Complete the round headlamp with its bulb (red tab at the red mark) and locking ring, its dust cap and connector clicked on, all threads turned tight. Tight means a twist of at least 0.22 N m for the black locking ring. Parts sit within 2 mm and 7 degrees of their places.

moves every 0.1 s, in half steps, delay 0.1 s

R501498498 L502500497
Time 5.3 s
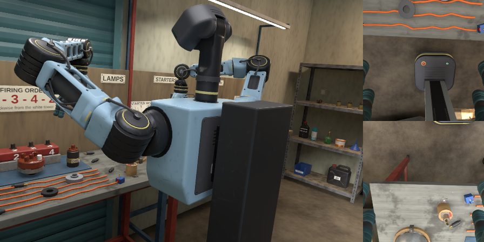C511 R502557537500600500432500427112t519434631i519566631m481566631r481434631e578493525 L413545486500600500568500574112t519566631i519434631m481434631r481566631e421504410

B502497498
B506491493
B511481486
L503500506 B516471479
R507504508 B521462472
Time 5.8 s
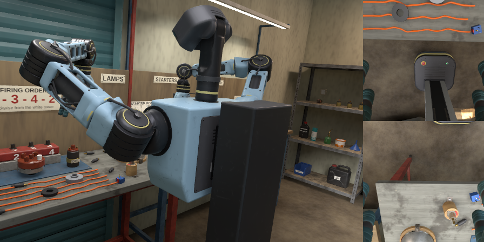C511 R508557545500600500429500429112t519434631i519566631m481566631r481434631e583493531 L417545497501600501570499571112t519566631i519434631m481434631r481566631e422504423

B525455466
B528449462
B530445459
B532442457
B533441456
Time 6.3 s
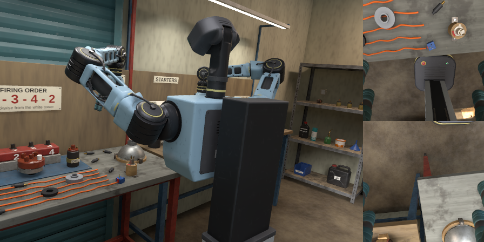C511 R534557578500600500420500440112t519434631i519566631m481566631r481434631e607493553 L438545543500600500580500560112t519566631i519434631m481434631r481566631e432504468

B532441456
B531443458
B529446460
B526452464
B523459469
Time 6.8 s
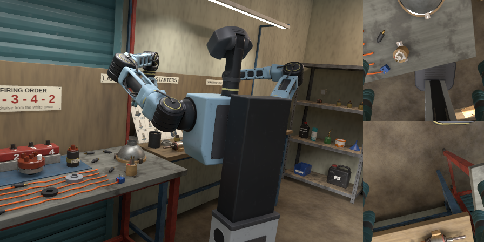C511 R569558608500600500412499453112t519434631i519566631m481566631r481434631e636493571 L468545589500600500588500547112t519566631i519434631m481434631r481566631e449504514

B519467476
B514476482
B509485489
hold
hold
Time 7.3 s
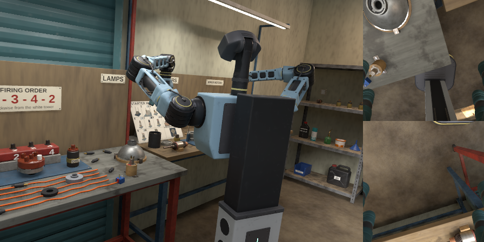C511 R582557618500600500409500458112t519434631i519566631m481566631r481434631e647493578 L481545605500600500591500542112t519566631i519434631m481434631r481566631e457504531

hold
hold
hold
L502500501500498500500t500499500i500501500m500501500r500499500
L495504488500490500500t500488500i500512500m500512500r500488500
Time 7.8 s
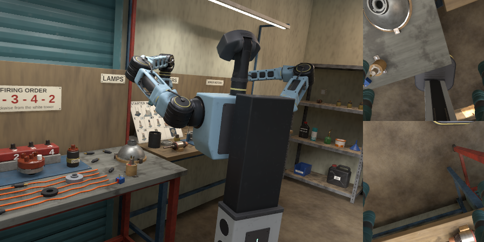C511 R582557618500600500409500458112t519434631i519566631m481566631r481434631e647493578 L480545604500600500591500542112t519566631i519434631m481434631r481566631e458504532

L485512469500476500500
L472532443500452500500t500489500i500511500m500511500r500489500
L460554423500428500500t500498500i500501500m500501500r500499500
L452574409500410500500t500486501i500521501m500521501r500479501
L448584400500400500500t500496500i500504500m500504500r500496500
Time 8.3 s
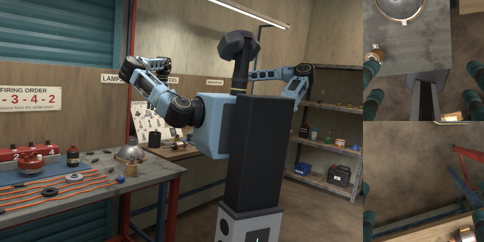C511 R582557618500600500409500458112t519434631i519566631m481566631r481434631e647493578 L474553594500600500571500570089t519552632i519447632m481447632r481553632e449506522

L446590395500396500500e443528400
L447590393498394499500t500491499i500513499m500513499r500487499
L447592393498394499500t500502499i500497499m500497499r500503499
L449592394498392499500
L452600400498392499500r500508499
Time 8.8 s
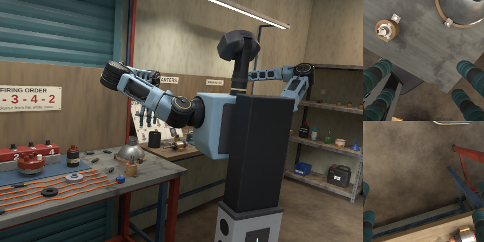C511 R582557618500600500409500458112t519434631i519566631m481566631r481434631e647493578 L464569576500600501514499599071t519545631i519457632m481457632r481543632e440511505

L456606410498394499500t500503500
L466608429498402499500e481570435
L476604448497412501500e486566456
L486584467499432502500
L494560483499452502500
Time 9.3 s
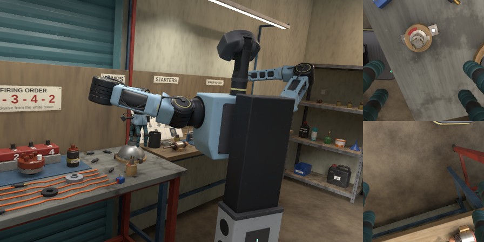C511 R581557618500600500409500458112t519434631i519566631m481566631r481434631e647493578 L457590561501600500449500586083t519550631i519451631m481451631r481549631e435525489

L498534492
hold
L502504497500496500500
L502500497500498500500
hold
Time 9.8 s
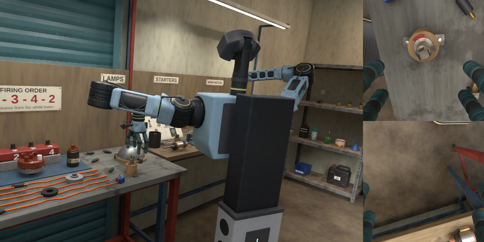C511 R582557618500600500409500458112t519434631i519566631m481566631r481434631e647493578 L456596560500600500436500576083t519550631i519451631m481451631r481549631e434529487

hold
L499512497t500494500i500506500m500506500r500494500
L499526497t500488500i500512500m500512500r500488500
L497542496t500488500m500512500r500488500
L497550496t500488500i500512500m500512500r500488500
L497550496t500488500i500512500m500512500r500488500
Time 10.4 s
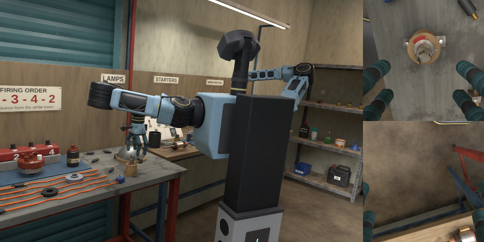C511 R582557618500600500409500458112t519434631i519566631m481566631r481434631e647493578 L456599559500600500435500576065t519540631i519459631m481459631r481541631e434529488

L499542497t500488500i500512500m500512500r500488500e498518508
L501528498t500488500i500512500m500512500r500488500
L501518498t500488500i500512500m500512500r500488500
Lt500488500i500513500m500513500r500488500
Lt500489500i500513500m500513500r500488500
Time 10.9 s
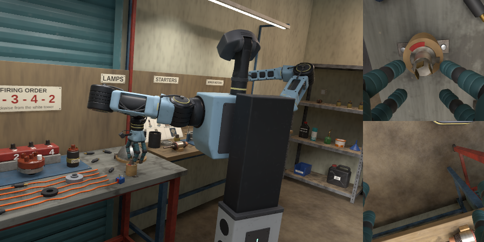C511 R582557618500600500409500458112t519434631i519566631m481566631r481434631e647493578 L455607559500600499435501576032t519523631i519475631m481475631r481525631e434532489

Lt500497499i500504499m500504499r500496499
Lt500493497i500511496m500510496r500489496
Lt500488494i500520491m500517492r500483492
Lt500484493i500524489m500521490r500479490
Lm500515492r500485492
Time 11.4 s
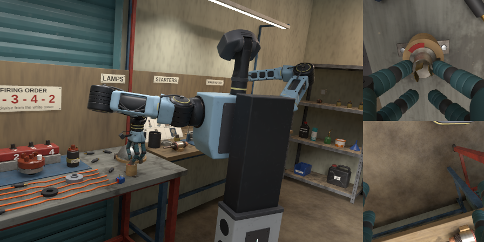C511 R582557618500600500409500458112t519434631i519566631m481566631r481434631e647493578 L455608559500600500435500576017t519515630i519482631m481490629r481510628e434532489

Lt500485494i500525489m500512494r500488494
hold
hold
L502498497
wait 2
L502498497
hold
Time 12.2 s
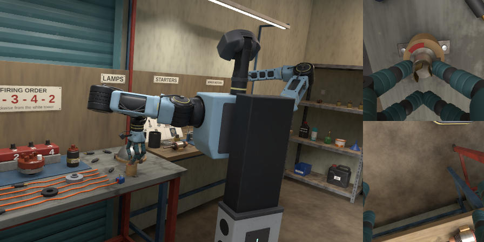C511 R582557618500600500409500458112t519434631i519566631m481566631r481434631e647493578 L455607559500600500435500576016t519515630i519483631m481494627r481506627e434532488

hold
L501480498
L501458498
L501420498500504500500
L502390501500514500500
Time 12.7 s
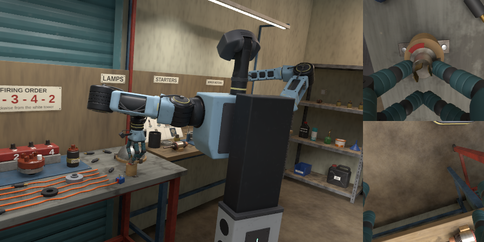C511 R581557618500600500409500458112t519434631i519566631m481566631r481434631e647493578 L455605559500600500435500576016t519515630i519483631m481494627r481506627e434532488

L497380517500544500500
L493390537500578500500
L484416566500602500500e506456560
L478440589500612500500e509458583
L474462605500616500500
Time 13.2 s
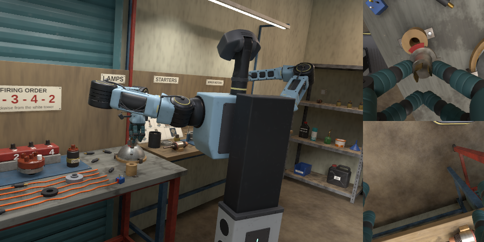C511 R582557618500600500409500458112t519434631i519566631m481566631r481434631e647493578 L454584566500600500471500596016t519515630i519483631m481494627r481506627e435525493

L473474611502616501500
L472482613502618501500
L474484613502618501500
L473486615502618501500
L472488613502616501500
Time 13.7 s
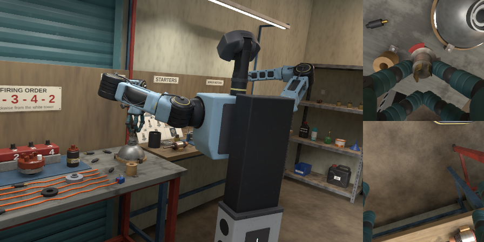C511 R582557618500600500409500458112t519434631i519566631m481566631r481434631e647493578 L448579588500600499549501587016t519515630i519483631m481494627r481506627e439522514

L474494605503608502500
L476502592503596502500
L484512566503574502500e538510567
L489518540502552501500
L495516518502530501500
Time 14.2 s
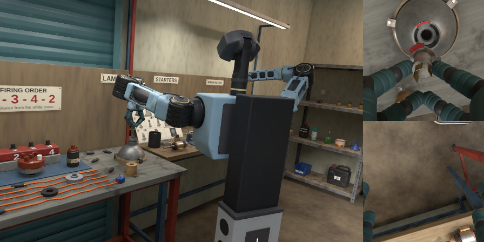C511 R582557618500600500409500458112t519434631i519566631m481566631r481434631e647493578 L444578606500600499591500542016t519515630i519483631m481494627r481506627e447524529

hold
L498504499502506501500
hold
hold
hold
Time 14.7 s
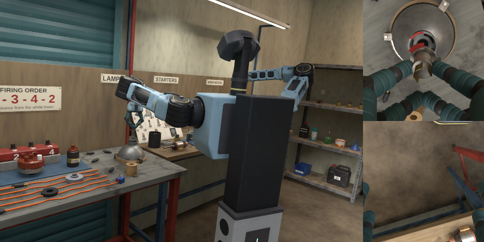C511 R582557618500600500409500458112t519434631i519566631m481566631r481434631e647493578 L443580608500600500596500530016t519515630i519483631m481494627r481506627e448524531

L501508498501498503500
L501518498500498504500
L501536498i500525488
L501552498
L501562498
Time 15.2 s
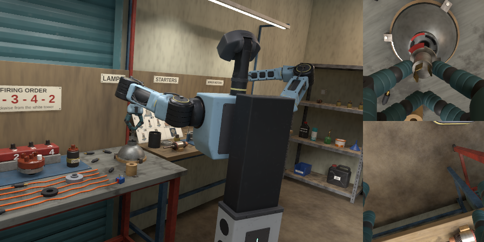C511 R582557618500600500409500458112t519434631i519566631m481566631r481434631e647493578 L443584608498600500595502530016t519515630i519483631m481494627r481506627e448525531

L501562498
L501556498
L502546497
L502534497
L502526497
